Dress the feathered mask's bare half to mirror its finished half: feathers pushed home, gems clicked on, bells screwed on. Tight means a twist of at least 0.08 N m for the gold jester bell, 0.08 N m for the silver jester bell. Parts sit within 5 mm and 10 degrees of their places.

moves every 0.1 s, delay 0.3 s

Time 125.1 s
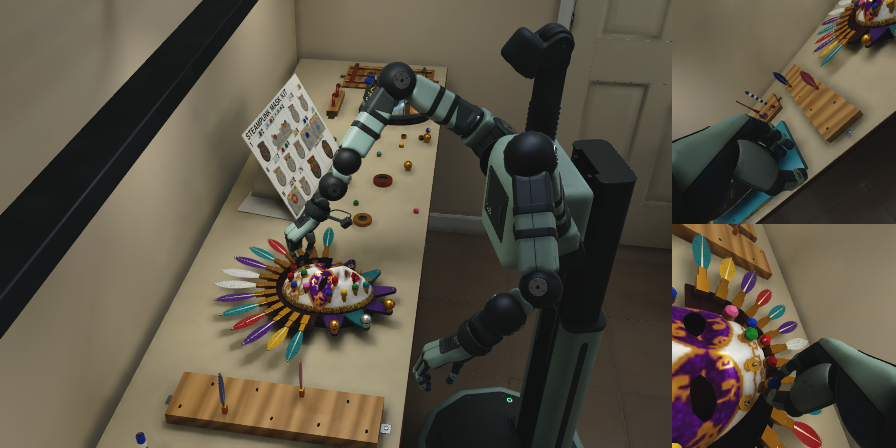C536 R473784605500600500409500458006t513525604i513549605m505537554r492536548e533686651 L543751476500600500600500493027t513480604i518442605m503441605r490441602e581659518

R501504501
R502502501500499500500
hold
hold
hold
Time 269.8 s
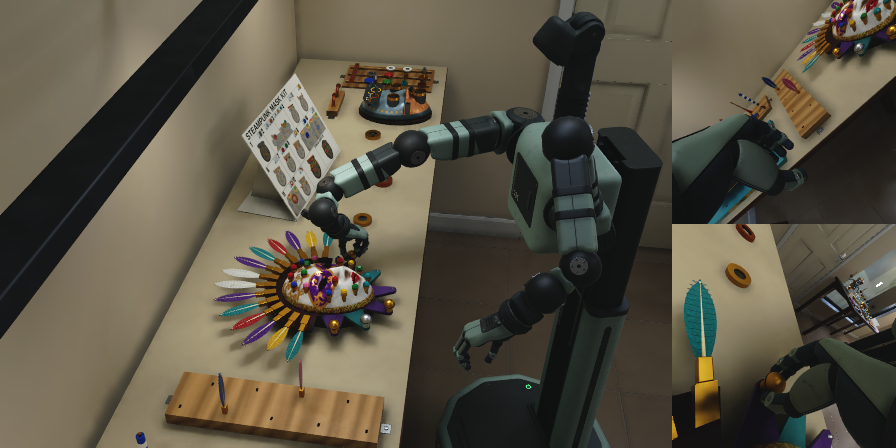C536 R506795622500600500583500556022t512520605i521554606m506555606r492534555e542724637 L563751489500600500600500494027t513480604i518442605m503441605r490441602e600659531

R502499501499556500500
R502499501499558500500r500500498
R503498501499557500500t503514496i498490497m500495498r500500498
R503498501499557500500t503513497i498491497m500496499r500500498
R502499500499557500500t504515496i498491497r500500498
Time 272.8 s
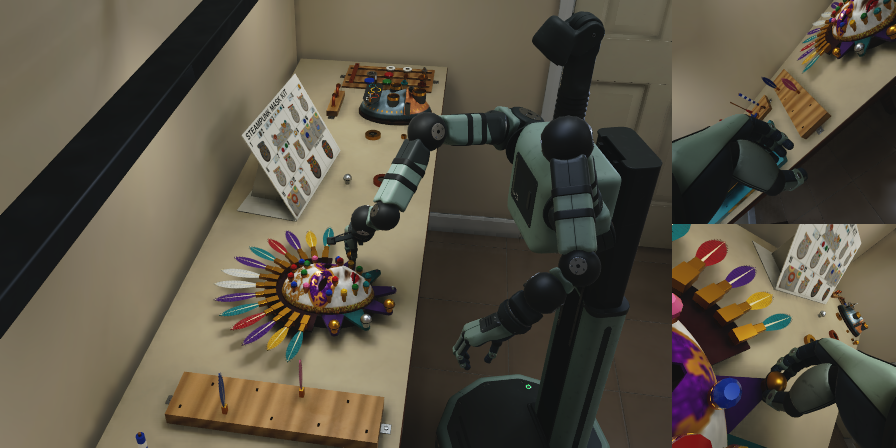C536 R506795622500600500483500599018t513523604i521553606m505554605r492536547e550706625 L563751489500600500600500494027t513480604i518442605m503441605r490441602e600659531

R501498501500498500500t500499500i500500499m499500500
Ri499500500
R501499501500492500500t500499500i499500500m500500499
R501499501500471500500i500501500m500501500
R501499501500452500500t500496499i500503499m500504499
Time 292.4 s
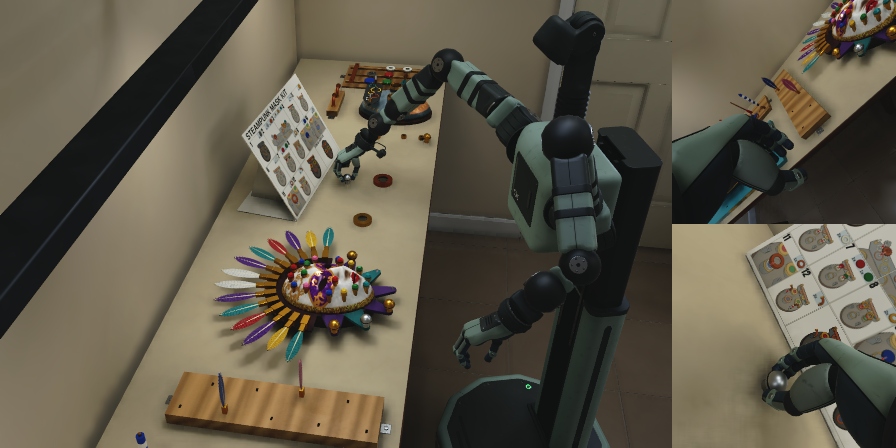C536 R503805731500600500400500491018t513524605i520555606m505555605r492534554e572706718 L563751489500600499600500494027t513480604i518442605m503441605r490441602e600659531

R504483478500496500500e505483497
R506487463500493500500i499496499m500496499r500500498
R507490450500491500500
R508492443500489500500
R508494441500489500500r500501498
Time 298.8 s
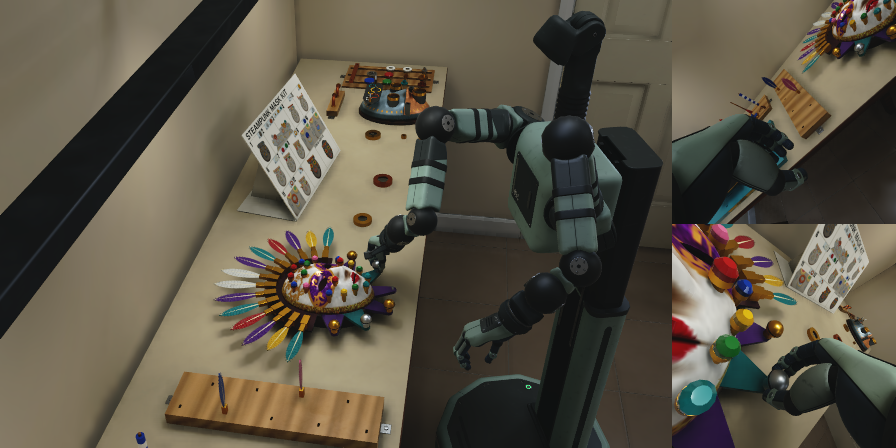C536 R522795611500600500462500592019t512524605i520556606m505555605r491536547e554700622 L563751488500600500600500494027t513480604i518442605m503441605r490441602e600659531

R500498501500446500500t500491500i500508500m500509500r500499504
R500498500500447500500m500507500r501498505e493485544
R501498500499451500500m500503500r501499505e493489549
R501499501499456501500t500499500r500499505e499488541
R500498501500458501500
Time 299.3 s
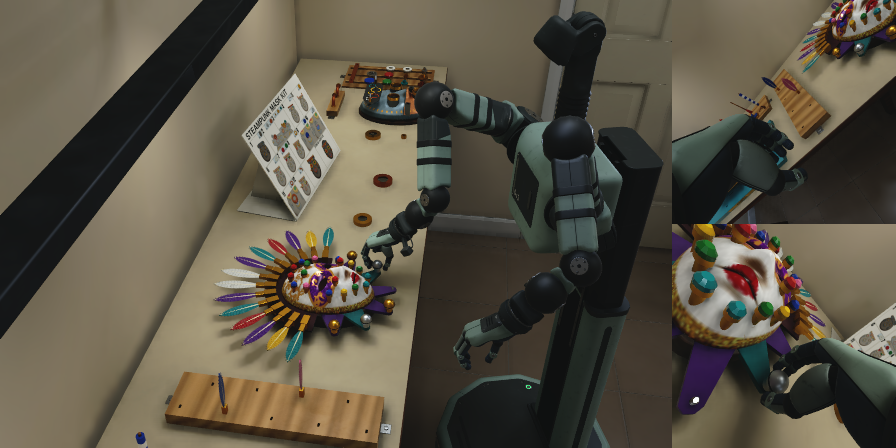C536 R522795611501600501404500527030t512518605i520561606m505561605r491535548e553689635 L563751489500600500600500494027t513480604i518442605m503441605r490441602e600659531

R500498501500458500500r500500502
R500498501500457500500
R500499501500453500500
R500499500500448500500
R501499500500445500500
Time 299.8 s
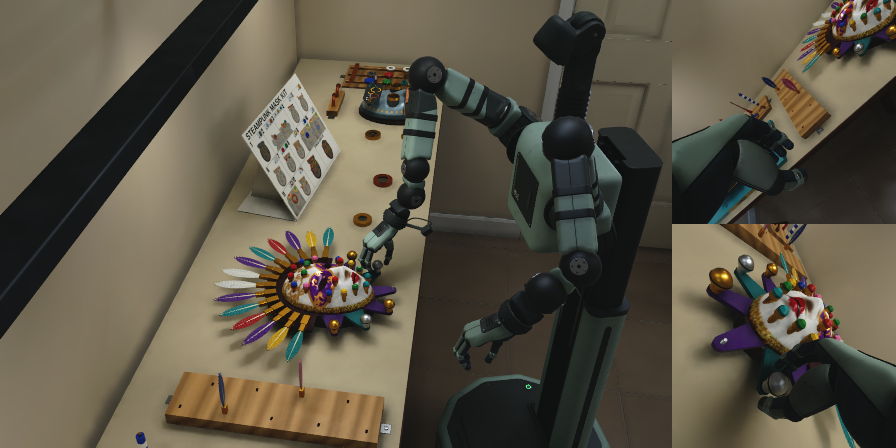C536 R522795611500600501415501447037t512515605i520564606m505564605r491534555e551685659 L563751488500600500600500494027t513480604i518442605m503441605r490441602e600659531

R501500500500445500500
R501500500500445501500
R502500500500445500500
R502499501500445500500
R502499501501445500500
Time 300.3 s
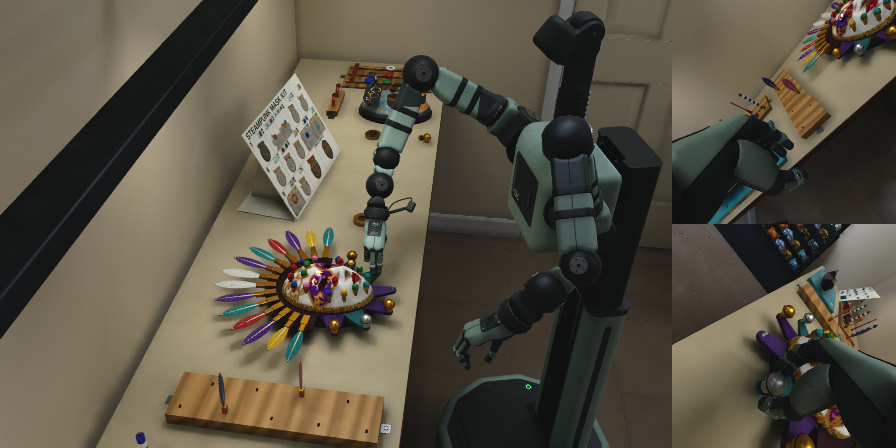C536 R522794611500600501492501400037t512515605i520564606m505564605r492534555e548690669 L563751489500600500600500494027t513480604i518442605m503441605r490441602e600659531

R503500501501445500500
R503500501501446500500
R502499501501446500500
R502499501501447499500
R502499501501464499500
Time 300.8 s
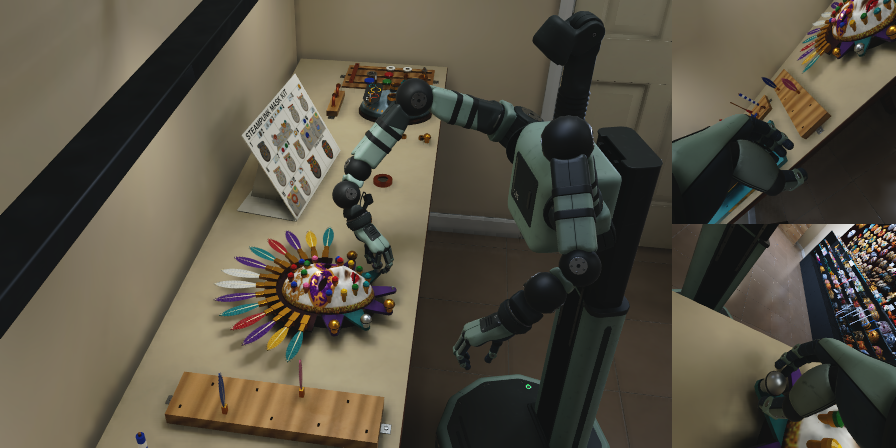C536 R522795611500600500581500441037t512515605i520564606m505564605r492534555e544699652 L563751489500600500600500494027t513480604i518442605m503441605r490441602e600659531

R502499501500485500500
hold
hold
R500500503500503500500t500502500i499498500m500499500
R500500503499504500500t500505500i499495500m500495500
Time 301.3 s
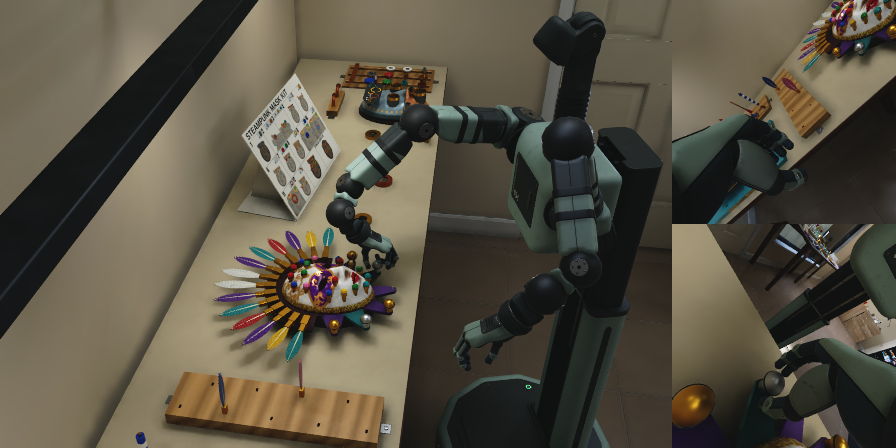C536 R522794611500600500600500510037t512515605i520564606m505564605r492534555e546705635 L563751488500600500600500494027t513480604i518442605m503441605r490441602e600659531

Rt500506500i500494500
Rt500506500i500494500m500495500
Rt500505500i500494500m500495500
Rt500505500i500494500m500495500
Rt500500499i500494500m500495500
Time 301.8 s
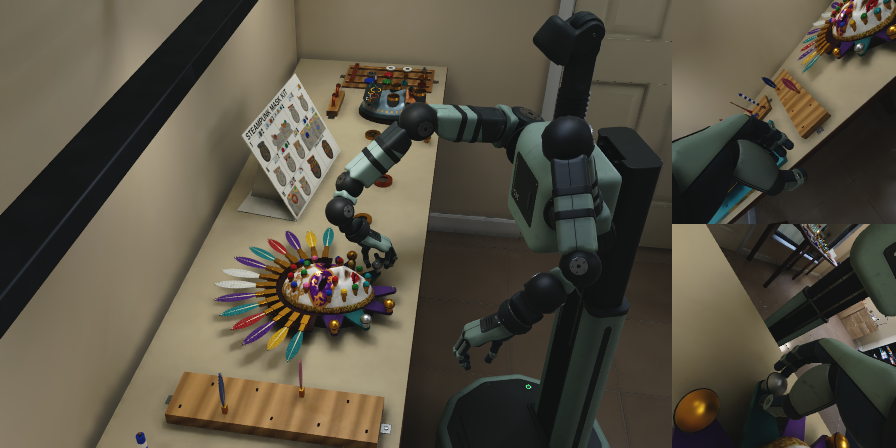C536 R522795611500600499600500506030t512518605i520561606m505560605r492534555e545705637 L563751489500600500600500494027t513480604i518442605m503441605r490441602e600659531

Ri500494500m500495500
Rt501506498i500497499m500498499
R501499502500504500500t501514497i499496498m500497498r500500499
R500499502500522500500t502520495i499494497m500495497r500500497
R501499501500542500500m499493497
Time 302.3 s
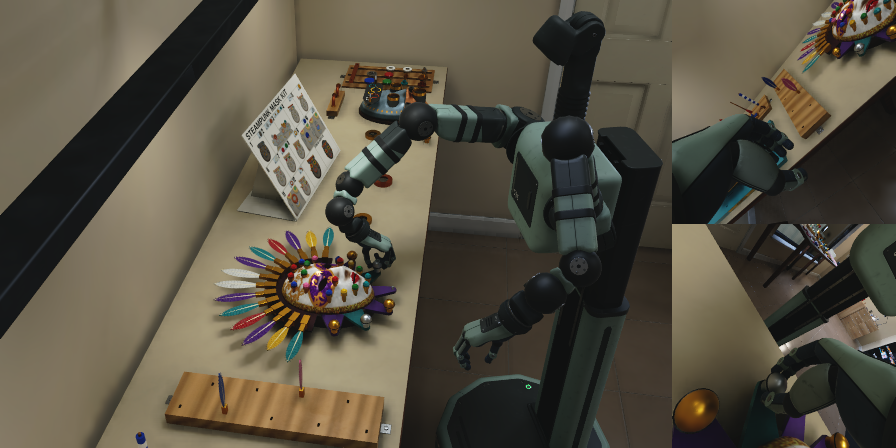C536 R522795611500600499600500506021t512520605i520553606m505555606r492534555e545705637 L563751489500600500600500494027t513480604i518442605m503441605r490441602e600659531

R501499501499553500500i499492497
R502499501499555500500r500500498
R502498500499555500500t502515496m500492497r500500498e504483542
R501498500499554500500t503515496i498492498r500500498
R501498500499554500500
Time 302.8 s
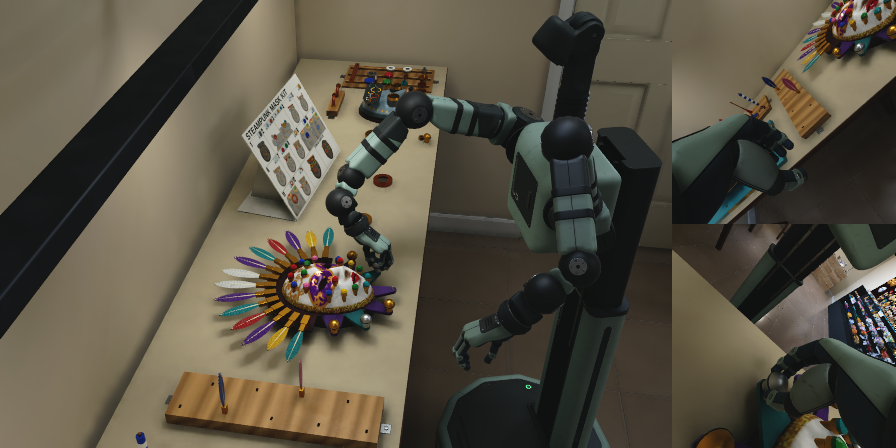C536 R522795612500600500590500456018t512524604i521553605m505555605r492534552e544701648 L563751489500600500600500494027t513480604i518442605m503441605r490441602e600659531

R500498500500554500500r500500498
R500498500499554500500
R500499501499555500500
R500499501499555500500r500501499e505490500
R500498501500554500500
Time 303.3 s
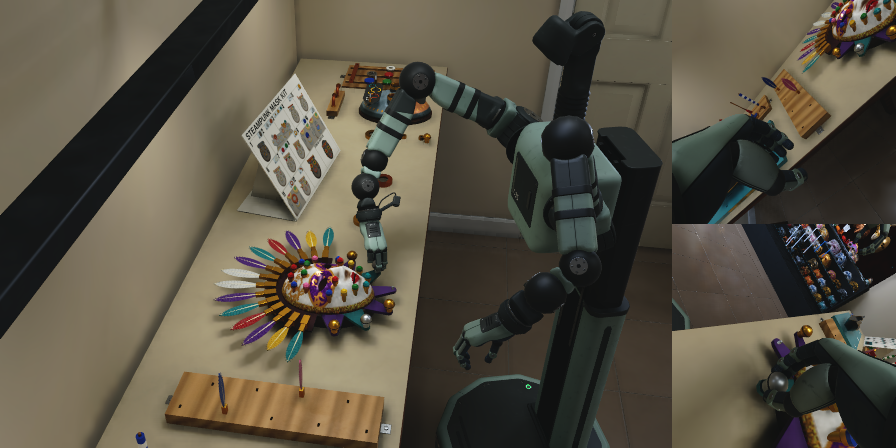C536 R522795611500600500511500401018t512524604i520553605m505555605r492534550e547692667 L563751489500600500600500494027t513480604i518442605m503441605r490441602e600659531

R500499501500551500500e499496478
R500500501500548500500e494506479
R500499501500545500500i498490497r500501499e494508469
R500499502500543500500
R500499501500543500500
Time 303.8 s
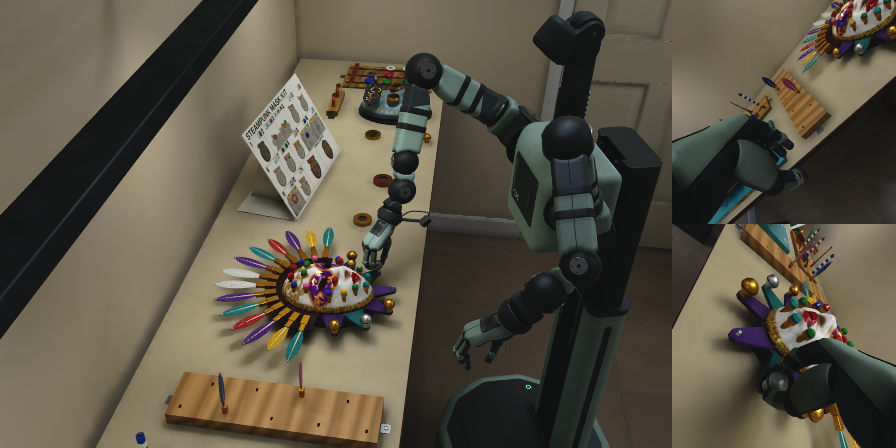C536 R522795611501600500423501436018t512524604i520554606m505555605r492535548e550687665 L563751488500600500600500494027t513480604i518442605m503441605r490441602e600659531

R501499502500548500500
R501499502500553500500
R500499502500555500500
R501499503500555500500
R501499503500555500500e505519469
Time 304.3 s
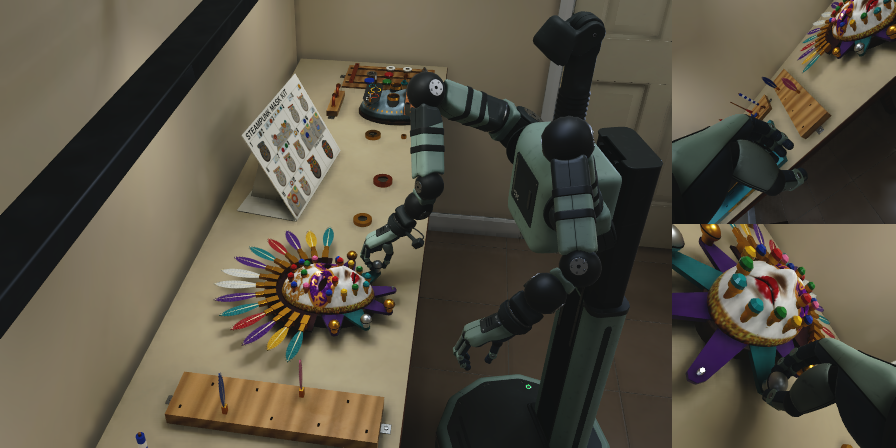C536 R522795611501600500401501513018t513524604i520554606m505555605r492536547e550690642 L563751488500600500600500494027t513480604i518442605m503441605r490441602e600659531

R502499502500551500500e508515470
R502498501500532500500
R502498501500512500500
hold
hold
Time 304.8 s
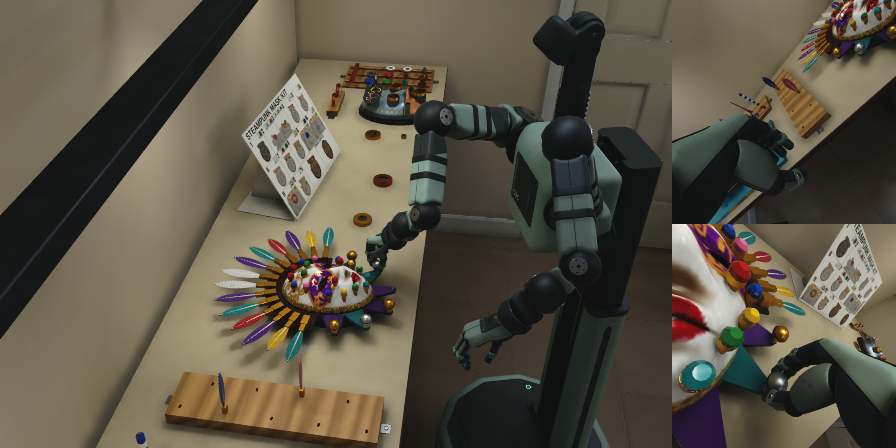C536 R521795611500600500457500590018t513523605i520553606m505554605r492536547e553699624 L563751488500600500600500494027t513480604i518442605m503441605r490441602e600659531

R502499502500498500500t500512497i499493498m500495498
R501499502500497500500t500504499i500498499m500498499
Rt500499500i500501500m500501500
R501498502500495500500
R501499501500477500500t500499500i500501500m500501500
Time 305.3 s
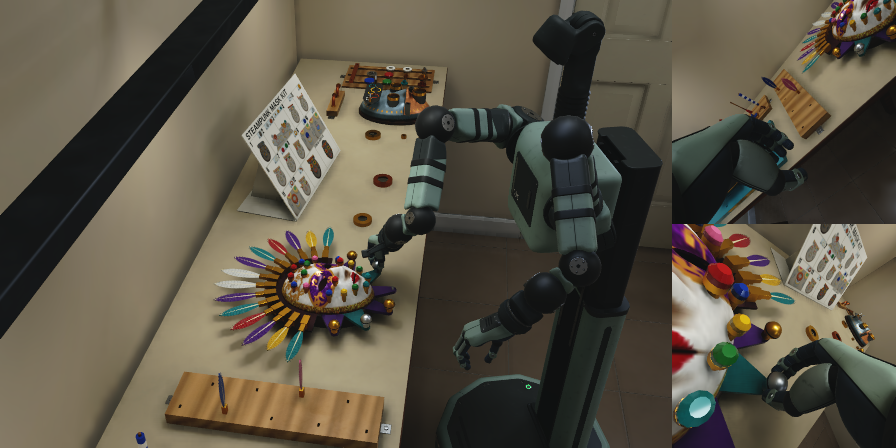C536 R521795611500600500466500594018t513523605i520553606m505555605r492536547e554700622 L563751489500600500600500494027t513480604i518442605m503441605r490441602e600659531

R501499501500458500500m500501500
R502499502500448500500t499498500i500503500m500503500e498480524
R502499502500446501500t499494500i500508500m500507500r500499502
R501499501500446501500t499491500i500508500m500507500r500499504e494484536
R500499501500447501500t500494500r500498505
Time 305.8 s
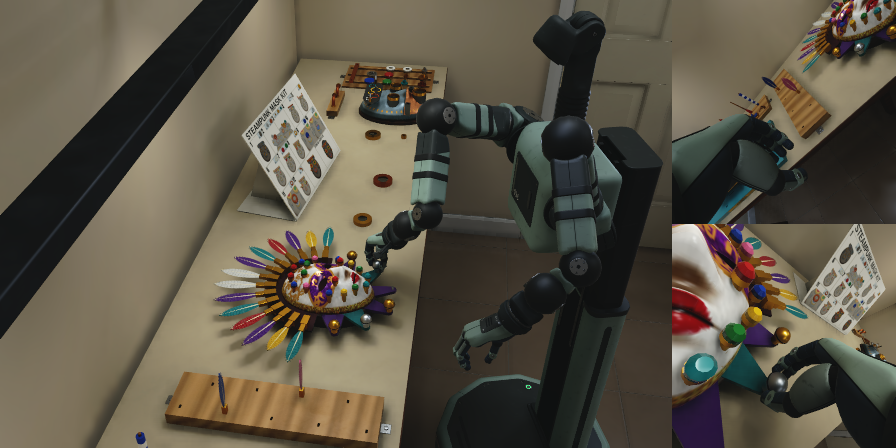C536 R521795611500600500437500578022t513521605i520555606m505557605r492536547e554695625 L563751488500600500600500494027t513480604i518442605m503441605r490441602e600659531

R500499500500451500500t500498500r500499505
R501499501500456500500r500499504e500487539
R501499501500459501500r500500503e502490536
R501498500500459501500
R500499500500458500500
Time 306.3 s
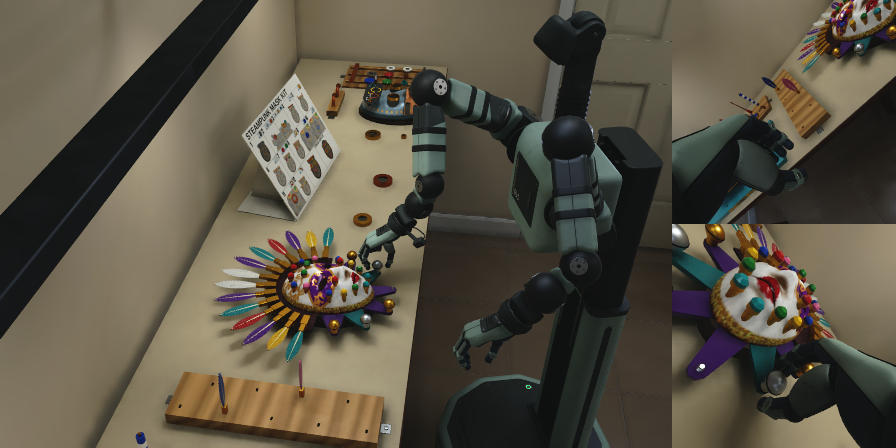C536 R522795611500600500400500492037t512514605i520564606m505564605r492534552e551687645 L563751489500600500600500494027t513480604i518442605m503441605r490441602e600659531

R500500501500454500500
R500500502500449500500
R500499501500445501500
R501499500500444501500
R502500500500445500500
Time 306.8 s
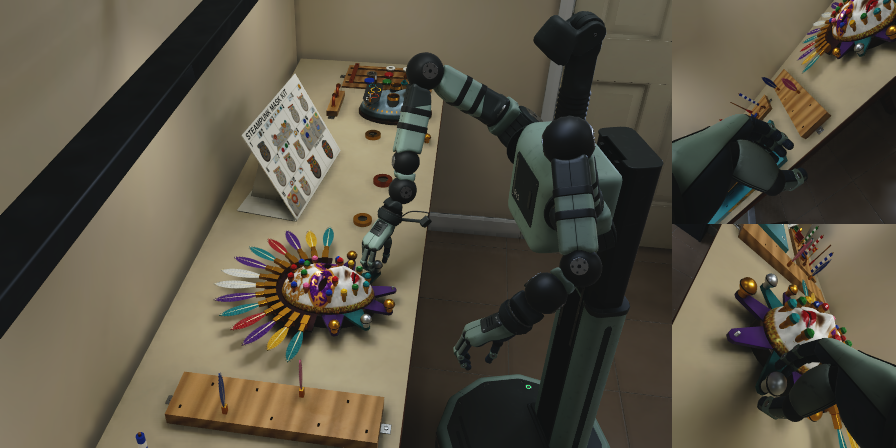C536 R522795611500600500435500424037t512514605i520564606m505564605r492534555e550686666 L563751489500600500600500494027t513480604i518442605m503441605r490441602e600659531

R502500500500445500500
R502499501500445500500
R502499501501445500500
R502500501501446500500
R502500501501446500500
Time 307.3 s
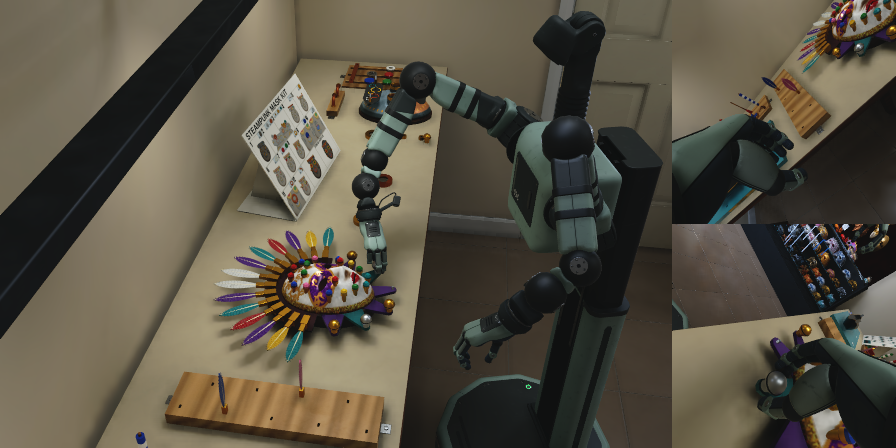C536 R522795611500600499529500404037t512514605i520564606m505564605r492534555e546693664 L563751489500600500600500494027t513480604i518442605m503441605r490441602e600659531

R502499502501446501500
R502499502501446501500
R502499501501461500500
R502499501500483499500
hold
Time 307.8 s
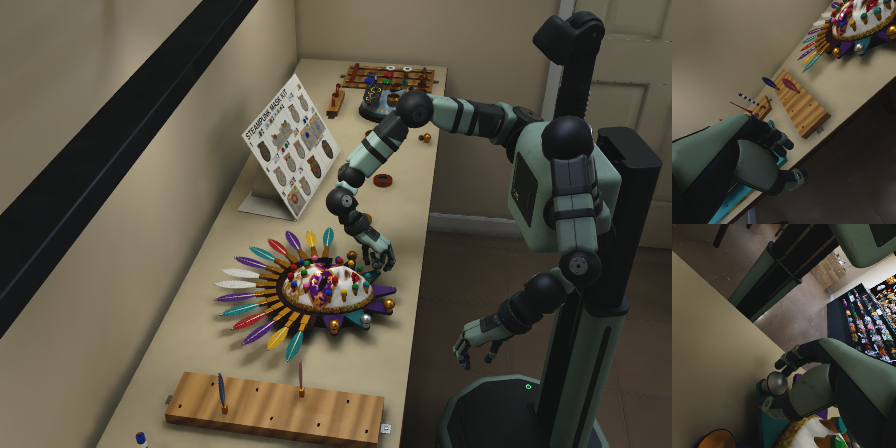C536 R521795612499600499596500474037t512514605i520564606m505564605r492534555e544702644 L563751489500600500600500494027t513480604i518442605m503441605r490441602e600659531

hold
hold
hold
hold
R501499500
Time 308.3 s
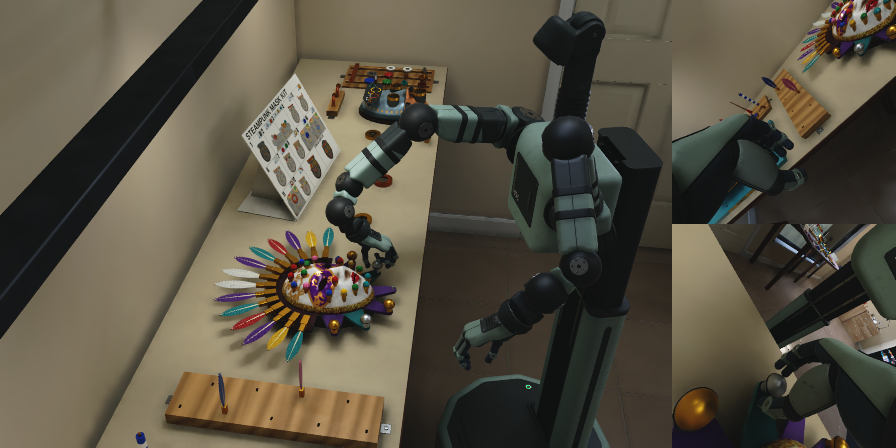C536 R522794612500600499600500509037t512514605i520564606m505564605r492534555e545705636 L563751489500600500600500494027t513480604i518442605m503441605r490441602e600659531

hold
R501500501
hold
hold
R501499500500501501500t500503500i500496500m500497500
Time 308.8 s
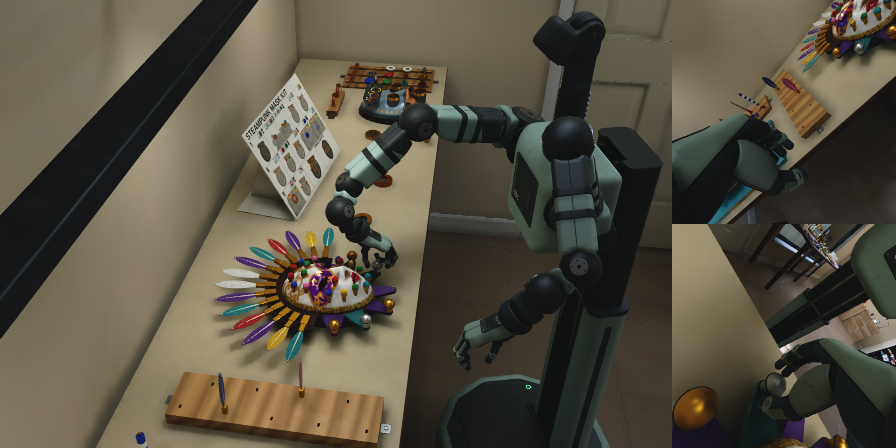C536 R522794611500600500600500508037t512514605i520564606m505564605r492534555e545705636 L563751488500600500600500494027t513480604i518442605m503441605r490441602e600659531

R501499500500502501500t500506500i500494500m500495500
Ri500494500m500495500
Rt500506500i500493500m500495500
Rt500505500i500493500m500495500
Rt500505500i500493500m500495500
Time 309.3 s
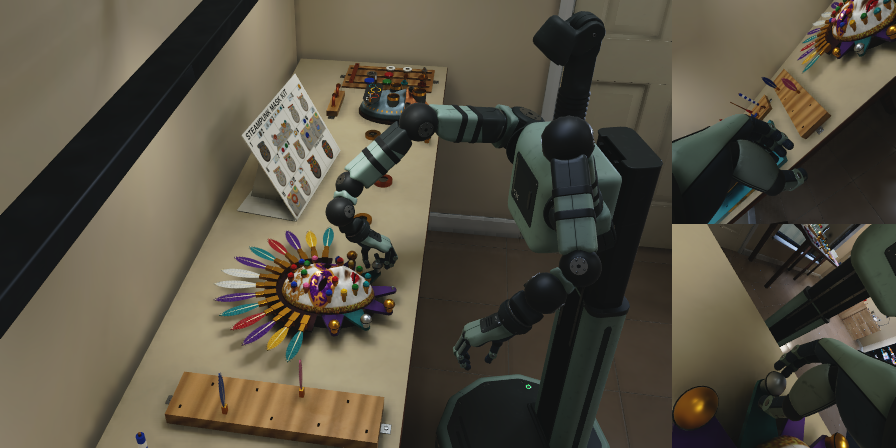C536 R522794611500600500600501507032t513516605i520561606m505562605r492534555e545705636 L563751488500600500600500494027t513480604i518442605m503441605r490441602e600659531

Rt500500499i500498499m500495500
Rt500502499i500496499m500499500
Rt501509498i499494498m500498499
R501499501500504500500t501515497i499491498m500496498r500500498
R501499501500522500500t502519495i498490497m500493497
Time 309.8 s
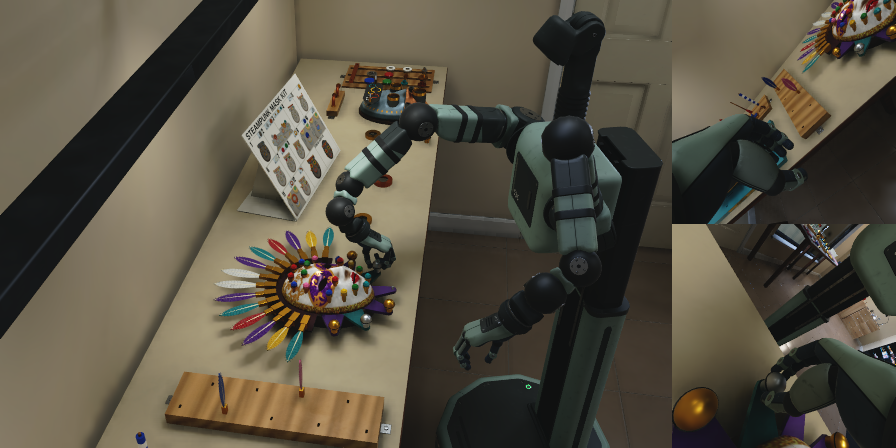C536 R522794611500600500600500506022t512520605i520554606m505555606r492534555e545705636 L563751489500600500600500494027t513480604i518442605m503441605r490441602e600659531

R501499501499542500500r500500497
R502499501499553500500i498490497
R502499501499555500500i498489497r500500498e501482544
R502499501499554500500r500500498
R502498500499554500500
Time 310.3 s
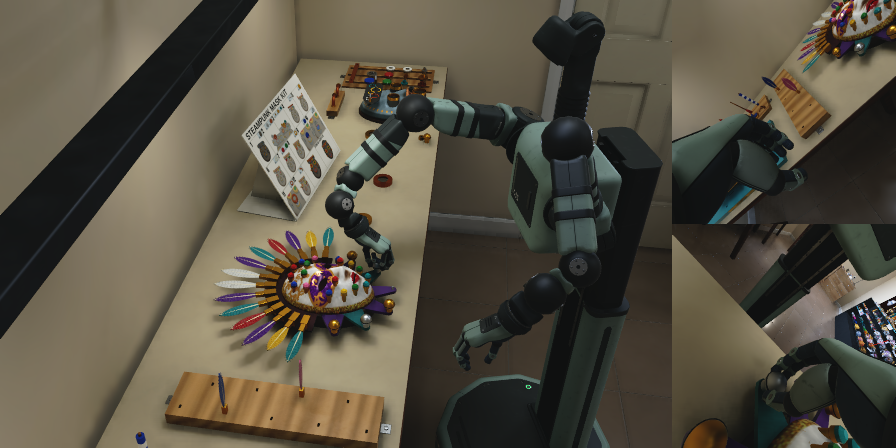C536 R522795611500600500594500466018t512523605i521553606m505554605r492534553e544703643 L563751488500600500600500494027t513480604i518442605m503441605r490441602e600659531

R501498500499554500500t504517495i498490497r500500498
R501499500499554500500
R501499500499554500500r500500498
R501498500499555500500
R501498500499555500500
